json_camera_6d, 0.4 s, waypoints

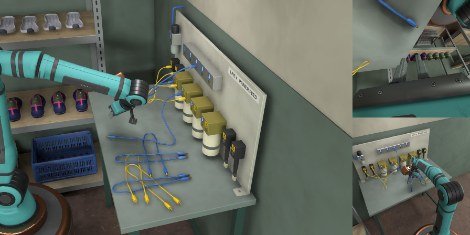R -270 -14 1643, -54 37 76, -69 32 -65, 22. Camera 983, 2 -85 -53
{"arm": {"position": [-0.270, -0.014, 1.643], "rotation": [0.481, 0.873, -0.086, -0.693, 0.318, -0.647], "gripper": 0.022}}

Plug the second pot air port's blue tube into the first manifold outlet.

{"arm": {"position": [-0.272, 0.039, 1.650], "rotation": [0.623, 0.770, 0.137, -0.420, 0.477, -0.772], "gripper": 0.022}}
